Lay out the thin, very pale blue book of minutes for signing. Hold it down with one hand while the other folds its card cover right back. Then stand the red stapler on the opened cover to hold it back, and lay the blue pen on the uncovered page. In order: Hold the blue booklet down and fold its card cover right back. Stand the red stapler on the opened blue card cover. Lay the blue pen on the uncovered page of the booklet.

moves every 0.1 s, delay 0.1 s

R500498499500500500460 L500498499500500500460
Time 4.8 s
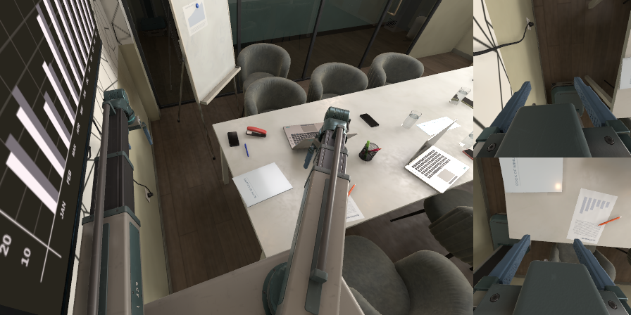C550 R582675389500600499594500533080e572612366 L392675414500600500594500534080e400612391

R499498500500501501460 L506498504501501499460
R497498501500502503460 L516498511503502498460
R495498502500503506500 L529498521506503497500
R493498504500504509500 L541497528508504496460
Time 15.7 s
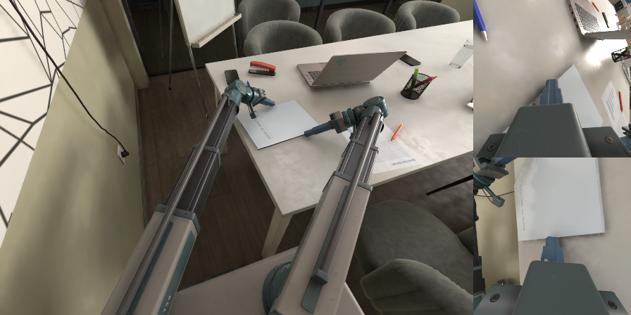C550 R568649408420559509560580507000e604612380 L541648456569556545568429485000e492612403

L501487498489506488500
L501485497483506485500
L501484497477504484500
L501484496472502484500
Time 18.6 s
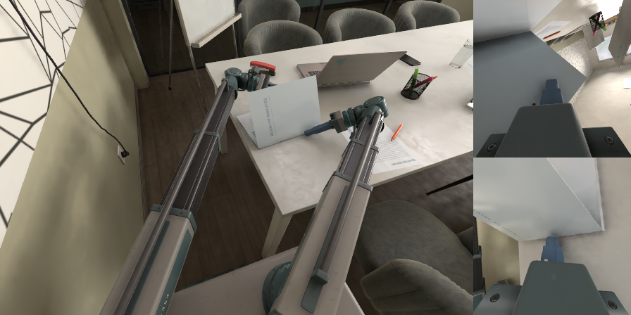C550 R570649408419558511559581507000e606612380 L556617432596507472528467590000e491612424

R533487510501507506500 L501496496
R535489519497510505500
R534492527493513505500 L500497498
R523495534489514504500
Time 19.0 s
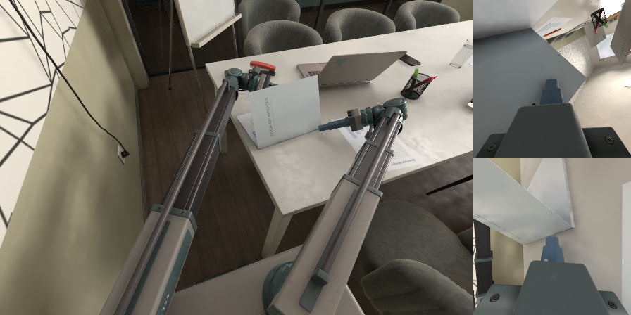C550 R584644413416551520552585501000e620612380 L556616430596506472529467590000e491612424

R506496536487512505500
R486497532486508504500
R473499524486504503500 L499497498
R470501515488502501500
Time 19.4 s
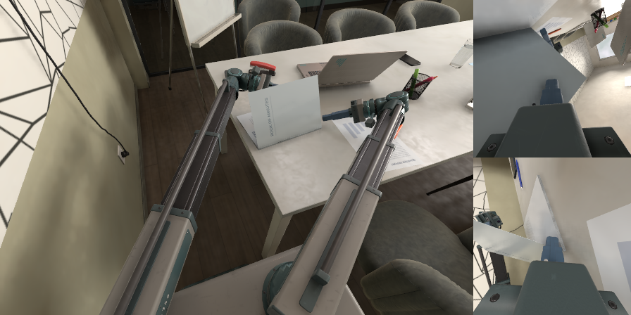C550 R588644427417550525545586477000e624612391 L556616430596506472529467590000e491612424

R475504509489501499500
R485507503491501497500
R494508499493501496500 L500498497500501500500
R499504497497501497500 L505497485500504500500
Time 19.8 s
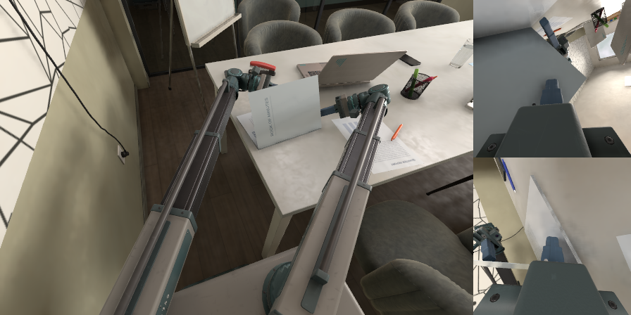C550 R577647432418555517546580461000e614612400 L556616430596506471529467590000e491612423

L511497471500507500500
L514501460500509501500
L514504456500510503500
L512507457501510504500
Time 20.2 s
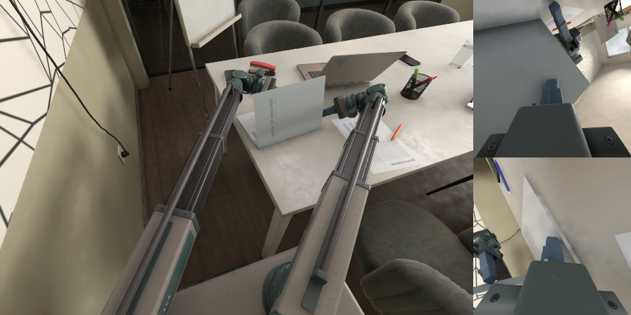C550 R577648432419556517546579460000e614612400 L560616420593506463537468587000e496612419

L511509461501510505500
L508507467501508504500
L506505474501507503500
L502502485
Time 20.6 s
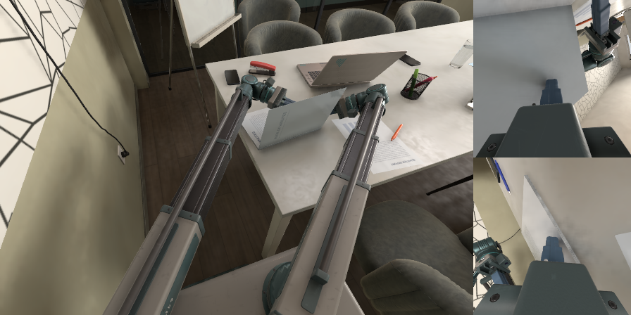C550 R577648432419556517546579460000e614612400 L565620403586513450551469580000e505612409

L500500494
R499500498
hold
hold
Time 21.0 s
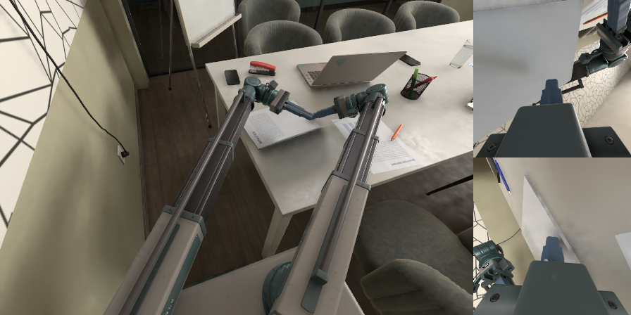C550 R577648432419556517546579460000e614612400 L566621400585514448553470579000e505612409

hold
hold
hold
L499498499
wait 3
L498509507502498505500
L495520515504496509500
L490530523507495513500
L487536527508494516500
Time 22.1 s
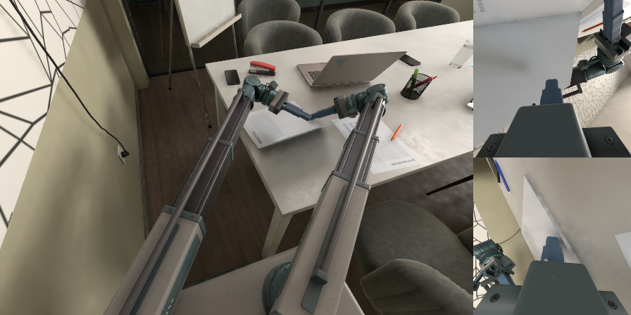C550 R577648432419556517546579460000e614612400 L564626404585523452553471580000e504612411

L485536527509494516500
L485533525509495515500
L486527518507496513500
L490520512505498510500
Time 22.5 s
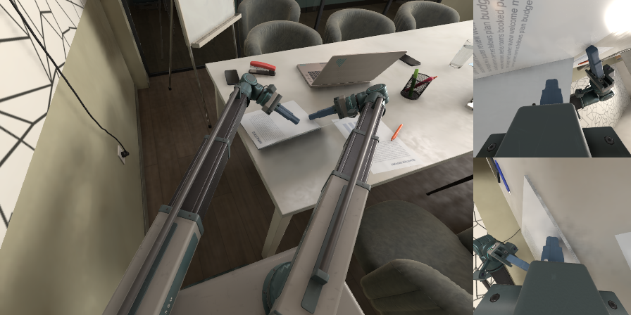C550 R577648432419556517546579460000e614612400 L559640414581544462553473581000e501612415

L494515505504499508500
R500499498 L499512501504500507500
R503493499502500503500 L500507498
R509485499505501506500
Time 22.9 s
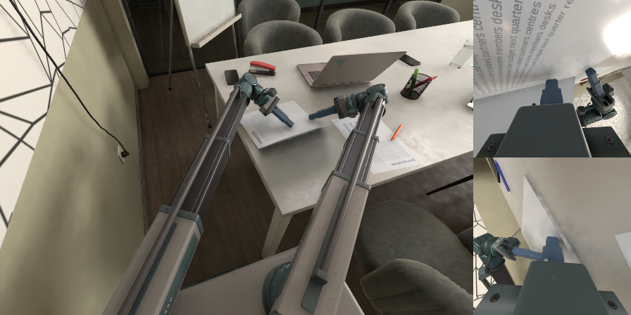C550 R577648432419556517546579460000e614612400 L556647418576556466554475580000e502612415

R516480499506503508500
R521480498506504508500
R525481496506504507500 L500500499
R527484495506504506500
